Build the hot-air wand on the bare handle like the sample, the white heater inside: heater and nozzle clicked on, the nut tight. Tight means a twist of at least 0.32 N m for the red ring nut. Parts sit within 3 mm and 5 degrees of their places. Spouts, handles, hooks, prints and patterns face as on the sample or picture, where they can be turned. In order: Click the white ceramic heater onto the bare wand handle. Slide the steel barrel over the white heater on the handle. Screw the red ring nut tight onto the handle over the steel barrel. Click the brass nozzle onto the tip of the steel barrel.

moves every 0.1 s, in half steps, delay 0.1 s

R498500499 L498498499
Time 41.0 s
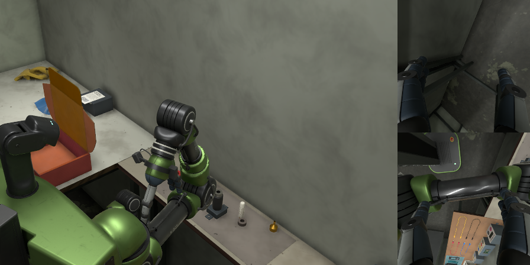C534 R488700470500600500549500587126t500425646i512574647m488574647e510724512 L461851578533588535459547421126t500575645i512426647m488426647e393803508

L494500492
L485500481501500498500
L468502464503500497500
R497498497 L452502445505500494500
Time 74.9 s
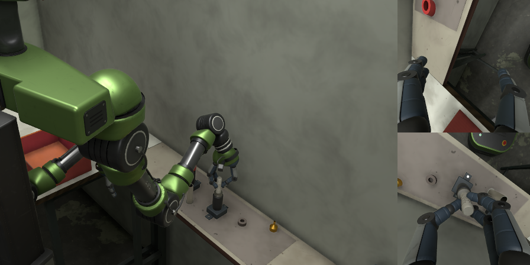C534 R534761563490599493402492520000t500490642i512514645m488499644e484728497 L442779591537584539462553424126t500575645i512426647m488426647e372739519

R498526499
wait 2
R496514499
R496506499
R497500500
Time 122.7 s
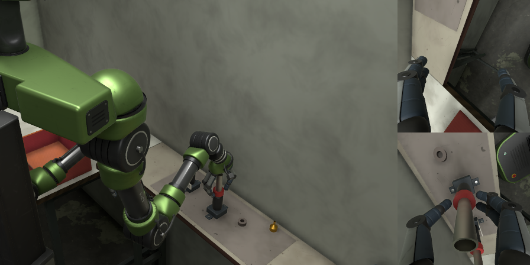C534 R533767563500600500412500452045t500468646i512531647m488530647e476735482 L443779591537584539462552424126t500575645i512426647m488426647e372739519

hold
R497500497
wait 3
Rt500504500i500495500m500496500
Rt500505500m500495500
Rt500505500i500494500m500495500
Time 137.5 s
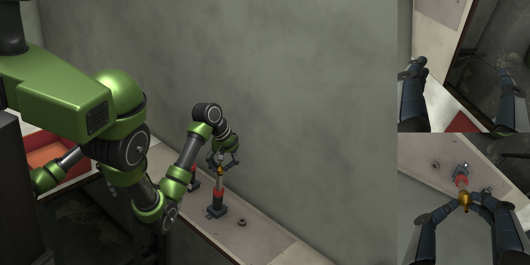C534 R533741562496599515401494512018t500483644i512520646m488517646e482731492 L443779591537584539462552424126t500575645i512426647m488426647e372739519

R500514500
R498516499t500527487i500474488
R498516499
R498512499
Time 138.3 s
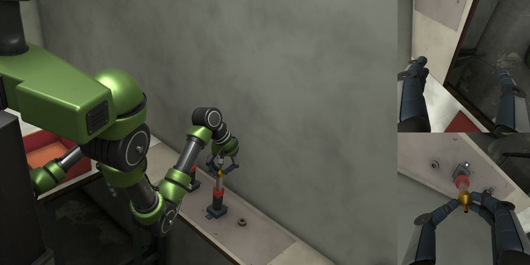C534 R534745563496599515401494512018t500483644i512519646m488516646e481732491 L443779591537584539462552424126t500575645i512426647m488426647e372739519

hold
R500508497
R500518497
R500524497
R500528497
R500530497
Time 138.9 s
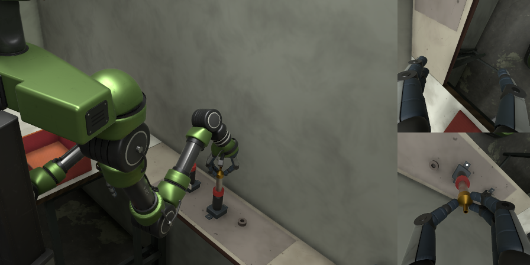C534 R534747563496599515401494512018t500483644i512519646m488516646e481732490 L443779591537584539462552424126t500575645i512426647m488426647e372739519

R498530499
Rt500529484i500477490m500476489
R500528497
hold
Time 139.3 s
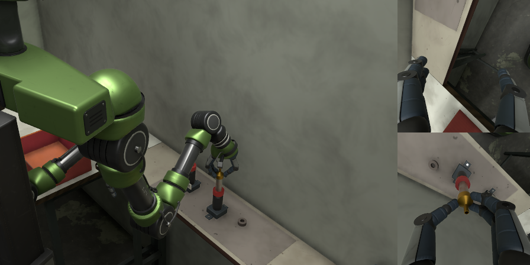C534 R533748563497599516401495512018t500483644i512520645m488516646e481732490 L442779591537584539462553424126t500575645i512426647m488426647e373738519

R498526496
hold
hold
R495514496t500526487i500475491m500474489
R495504496
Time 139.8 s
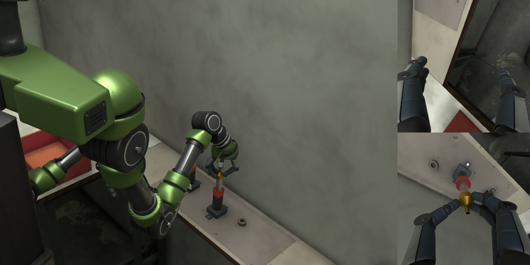C534 R534748563497599516401495512017t500485642i512521645m488517646e481732489 L443779591537584539462553424126t500575645i512426647m488426647e373739519

R495498496
R495492496
R495492496
hold
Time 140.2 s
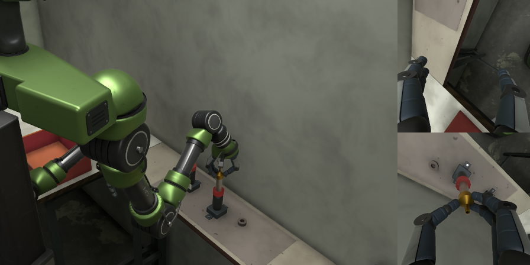C534 R534748563496599515401494512018t500485643i512521646m488517646e481732490 L443780591537584539462552424126t500575645i512426647m488426647e373739519

hold
R497496497500498500500t500521490i500481494m500480492
R497498497t500508497i500494498m500493498
Rt500499500i500501500m500501500
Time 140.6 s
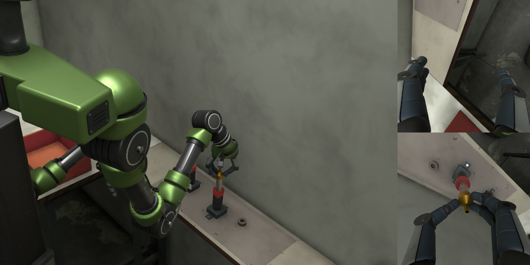C534 R534748563496599515401494512018t500484643i512521646m488517647e481732490 L443779591537584539462552424126t500575645i512426647m488426647e372739519

R498496499500500500500t500498500i500502500m500502500
R500484497t500498500i500503500m500503500
R498468496500498500500t500497500i500504500m500504500
R494454492497488497500t500486501i500512500m500515499
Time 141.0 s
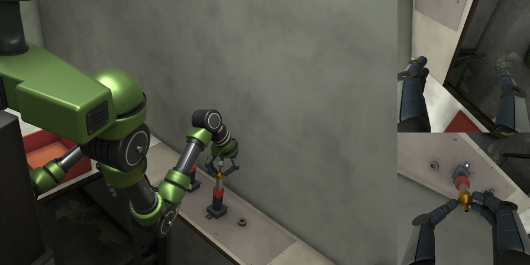C534 R534747563496599515401494512024t500481644i512524646m488520647e481732490 L443779591537584539462552424126t500575645i512426647m488426647e372739519

R485446487494476498500t500478501i500520500m500521499
R476442479490466496500t500480501i500516500m500519499
R467438471488460495500t500487501
R459438465490456494500m500505500
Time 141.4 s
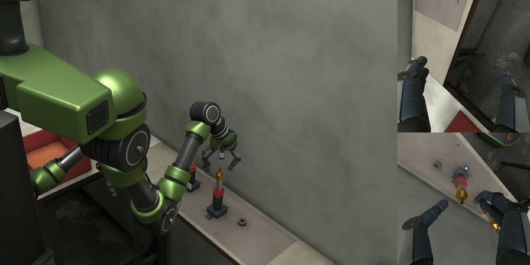C534 R531738560496599511400496498063t500460645i512541646m488540646e482731492 L443779591537584539462552424126t500575645i512426647m488426647e372739519

R456440462488454492500
R456446462488456492500
R459452465490460494500
R468464470493468496500
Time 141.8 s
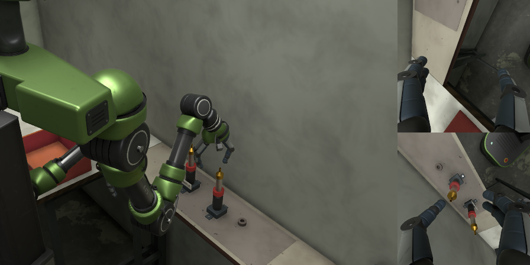C534 R524728554498600503404499474069t500457646i512543646m488543647e480732492 L443779591537584539462552424126t500575645i512426647m488426647e372739519

R476474476495478496500
R485484487497488497500
hold
hold
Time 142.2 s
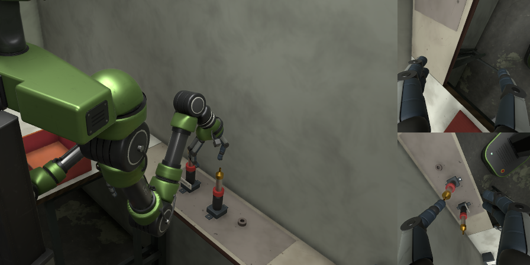C534 R521724551501600500408501462069t500457646i512543646m488543647e479732491 L443779591537584539462552424126t500575645i512426647m488426647e372739519

hold
hold
hold
hold
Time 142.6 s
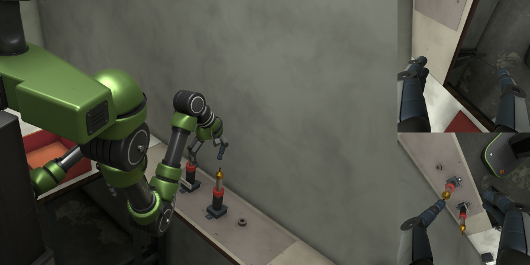C534 R521724551500600500408500462069t500457646i512543646m488543647e479732491 L443779591537584539462552424126t500575645i512426647m488426647e372739519

hold
hold
hold
hold
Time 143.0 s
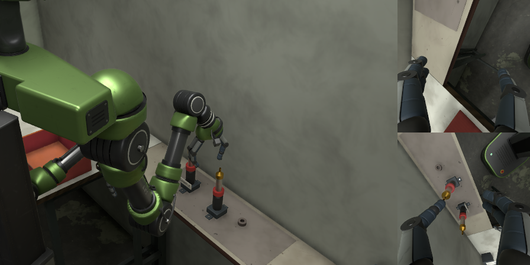C534 R521724551500600500408500462069t500457646i512543646m488543647e479732491 L443779591537584539462552424126t500575645i512426647m488426647e372739519

done
